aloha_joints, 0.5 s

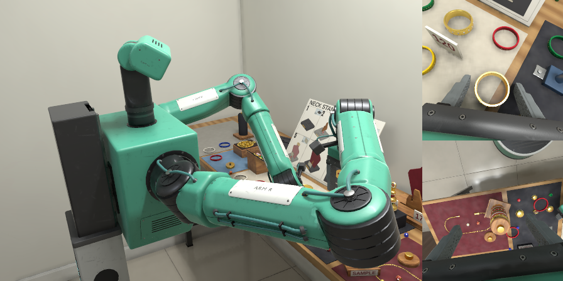R joints 122 70 -104 121 -73 98 -129, 455 -351 244, 0 0 -100, 0 100 0, 110. L joints 104 -7 -126 98 -115 78 135, 572 -57 18, 61 26 -75, 38 -93 -1, 75. Torso joints 563. Base. Camera -176 -985 732, 37 86 -36, 90 -42 -7
[1.811, -0.127, -2.203, 1.709, -2.013, 1.356, 2.364, 0.68, 2.122, 1.223, -1.821, 2.111, -1.275, 1.707, -2.257, 1.00, 0.563, 0.000, 0.000, 0.000]

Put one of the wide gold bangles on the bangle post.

[1.807, -0.127, -2.205, 1.707, -2.014, 1.355, 2.364, 0.49, 2.121, 1.223, -1.821, 2.111, -1.275, 1.707, -2.257, 1.00, 0.563, 0.000, 0.000, 0.000]
